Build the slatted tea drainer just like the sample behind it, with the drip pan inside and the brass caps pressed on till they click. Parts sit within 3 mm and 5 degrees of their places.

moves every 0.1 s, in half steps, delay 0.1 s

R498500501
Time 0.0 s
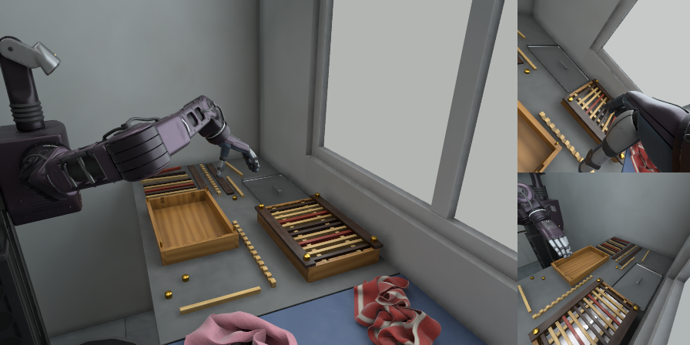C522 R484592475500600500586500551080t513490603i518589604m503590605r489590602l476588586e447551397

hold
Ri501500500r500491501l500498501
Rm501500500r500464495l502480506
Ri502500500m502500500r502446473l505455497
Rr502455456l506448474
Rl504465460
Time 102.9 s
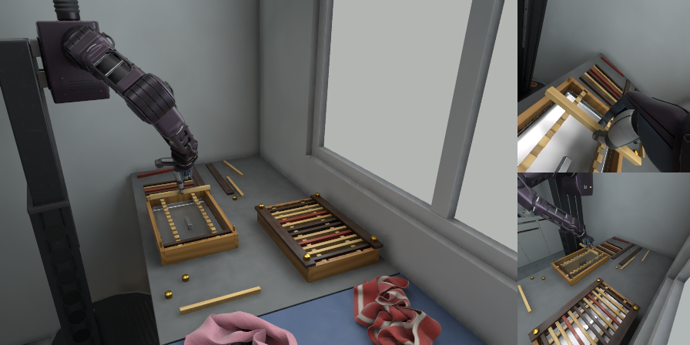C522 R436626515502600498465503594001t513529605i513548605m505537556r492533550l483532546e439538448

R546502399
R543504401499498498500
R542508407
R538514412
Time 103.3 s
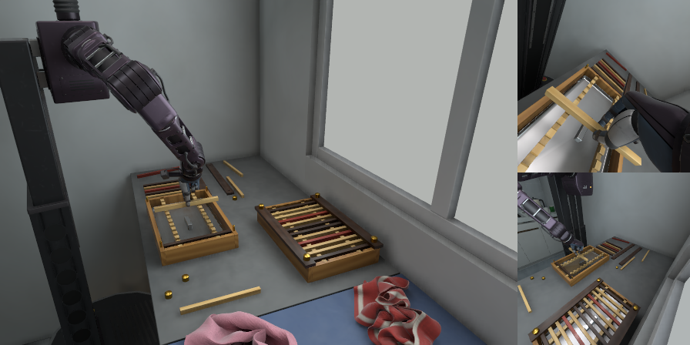C522 R445626494502600497465504593001t513529605i513548605m505537556r492533550l483532546e434530441

R537522420500498500500
R532528431
R521534453499498498500
R510536473
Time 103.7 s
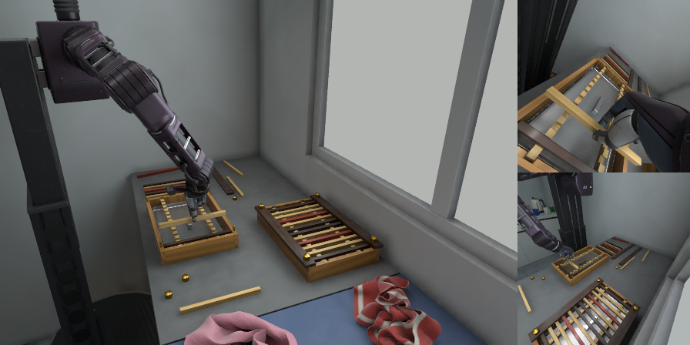C522 R452631479502600497464504593001t513529605i513548605m505537556r492533550l483532546e433530440

R503524490
hold
hold
hold
hold
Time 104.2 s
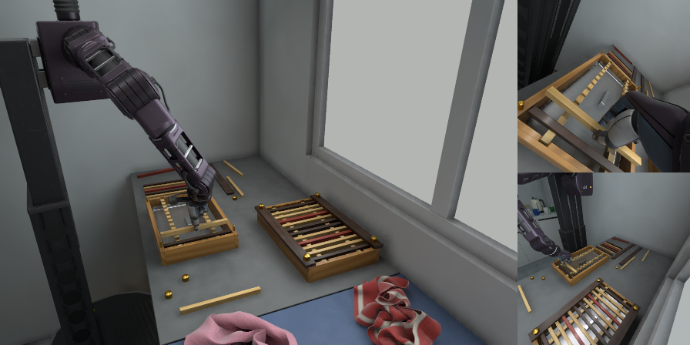C522 R452635476503600496464504593001t513529605i513548605m505537556r492533550l483532546e433534441

hold
R501498504
hold
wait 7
R500502503502500496500
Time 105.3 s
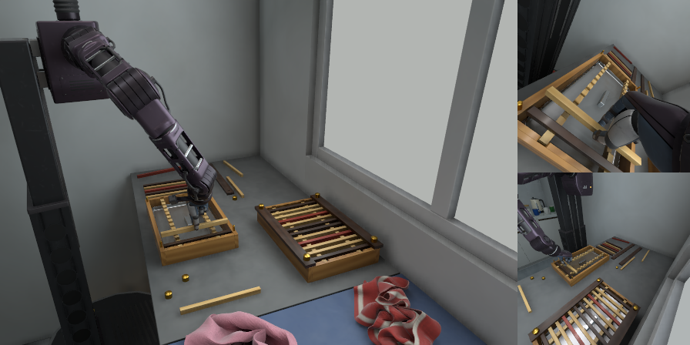C522 R453635477503600496464504593001t513529605i513548605m505537556r492533550l483532546e433533441

R501504502504500492500
R501510502
R500514500
R497514502
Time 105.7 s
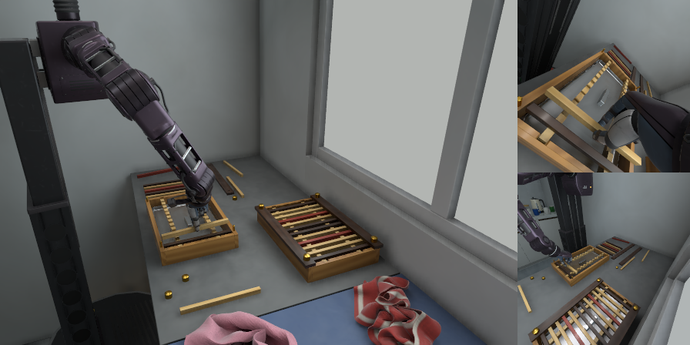C522 R453636477506600498464504593001t513529605i513548605m505537556r492533550l483532546e433534441

R496510501
R496506501498500504500
R498506501497500507500
R501508504497500507500
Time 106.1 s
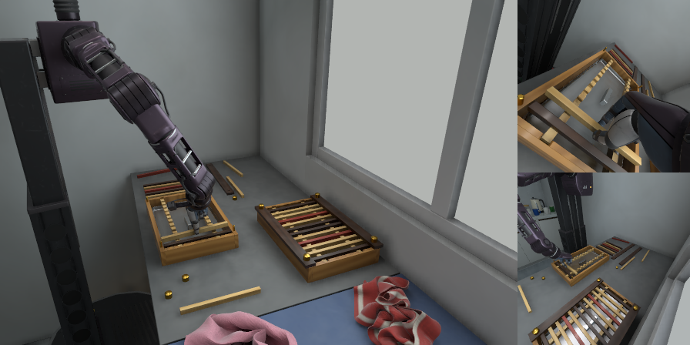C522 R453639476505600498464504593001t512529605i513548605m505537556r492533550l483532546e433536442

R499510506498500504500
R500510503
R498510501
hold
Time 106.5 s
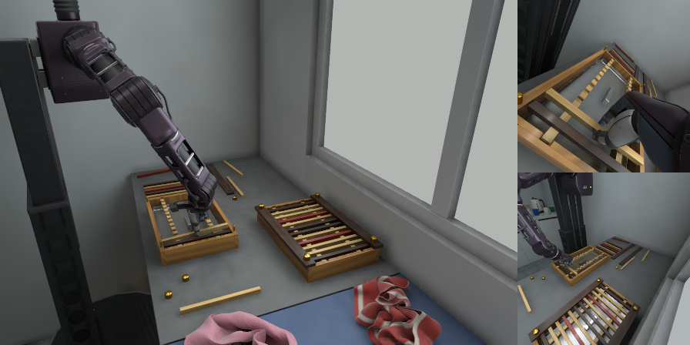C522 R453641477502600497464504593001t513529605i513547605m505537556r492533550l483532546e434538443

R500504503
hold
hold
hold
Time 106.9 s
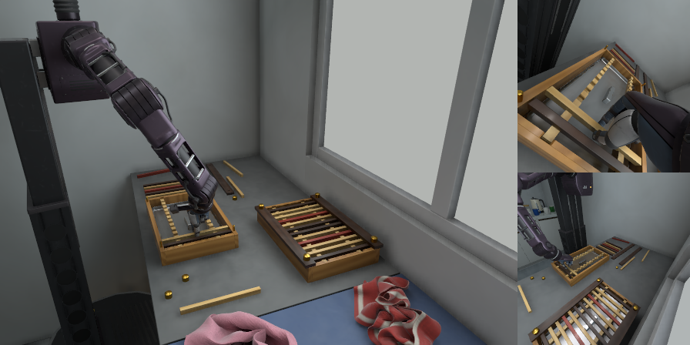C522 R453641477502600497464504593001t513529605i513547605m505537556r492533550l483532546e434539444

Rt501507498i501494498
Rt500501500i500499500
Rt500498500i500502500
Rt500496500i499504500
Rt500494499i499508499m500500502r500500501l500500501
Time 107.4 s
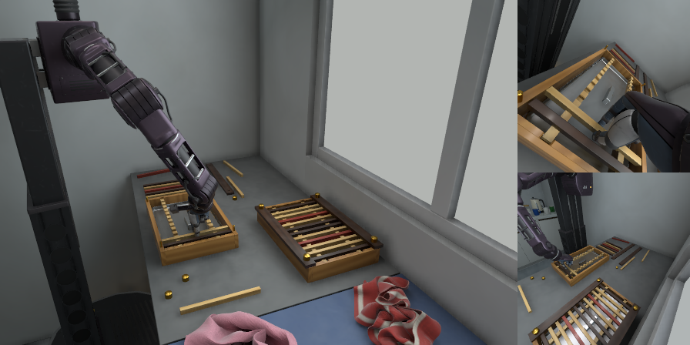C522 R453641477502600497464504593003t512527605i513548606m505537556r492533550l483532546e434539444

Rm500499504r500500503
Rt500497500l500501503
Ri500502500m500500504r500501503
Ri500500501m500500503r500501503l500500502
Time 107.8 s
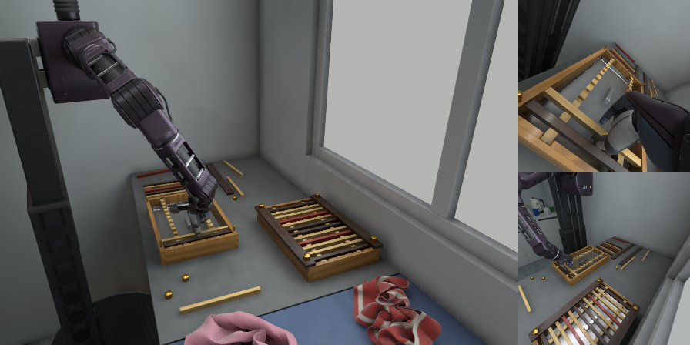C522 R453642477502600497464504593010t512523604i513555605m505537559r492533552l483532547e434539444

R500498500r500500502
R500492500r500500502l500500501
R498480501m500500501
R500472503
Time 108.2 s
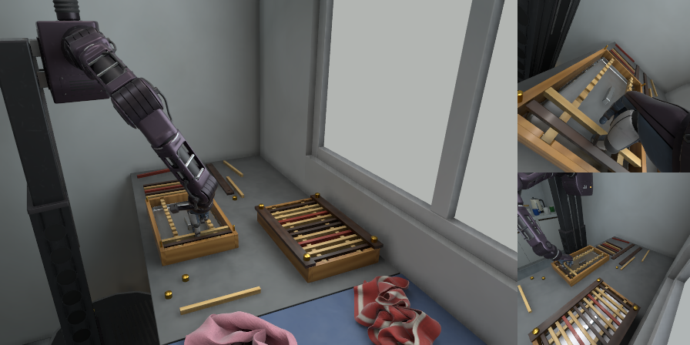C522 R453641477502600497464504593011t512523605i513556606m505536561r492534555l482532549e434539443

R500468503t500501500l500500501
R500474503t500501500
hold
hold
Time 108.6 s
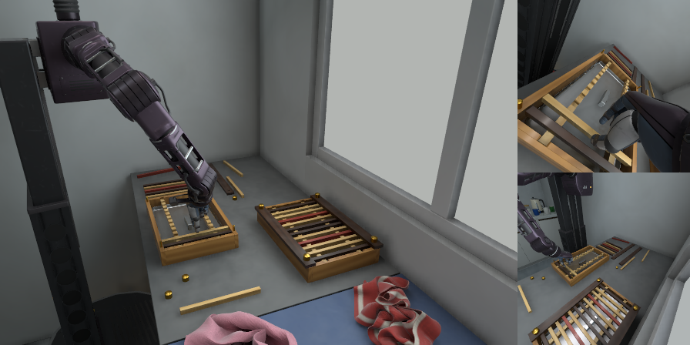C522 R453636477502600497464504593010t512523605i513556606m505536562r492534556l482532550e433534441

R498500501
hold
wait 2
Re493508497
Re485512493
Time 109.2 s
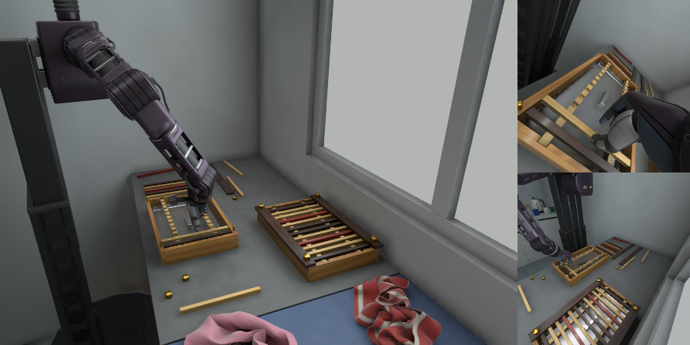C522 R453635477502600497464504593010t512523605i513556606m505536562r492534556l482532550e433534441

Re481516491
Re481516491
R500498503e483520493
Re480518492
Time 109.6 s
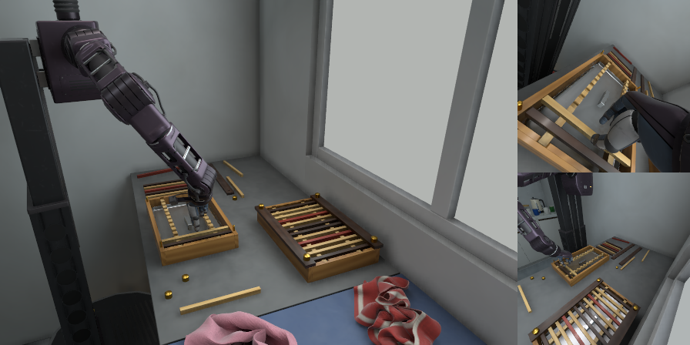C522 R453635477502600497464504593010t512523605i513556606m505536562r492534556l482532550e430536440

Re477522492
R500500503500500500500e473526492
Re468530493
Re467532494
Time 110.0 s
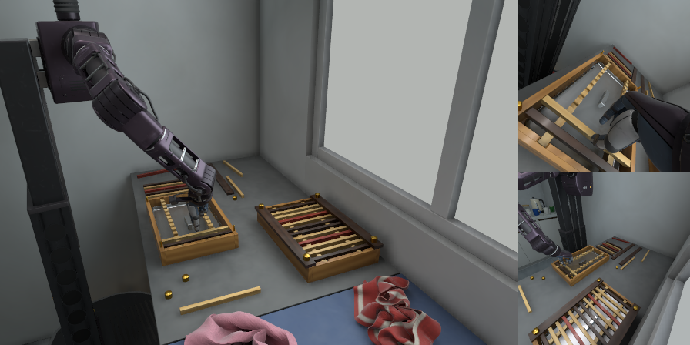C522 R452635477502600497463504593010t512523605i513556606m505536562r492534556l482532550e425540438

Re463538497
Re458542500
Re456548504
Re453554509
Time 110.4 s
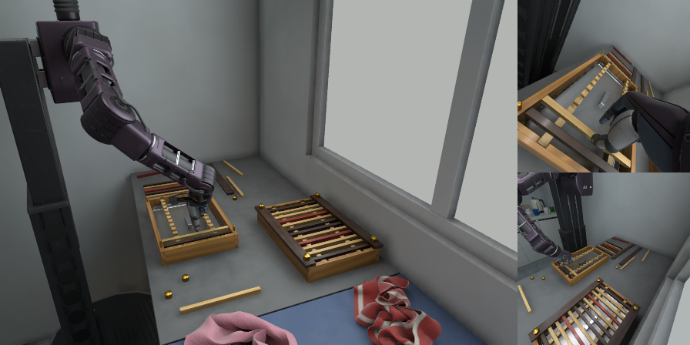C522 R453635477502600497463503593010t512523605i513556606m505536562r492534556l482532550e418547437

R501498502e453560516
Re456558521
hold
R500500503e489518508
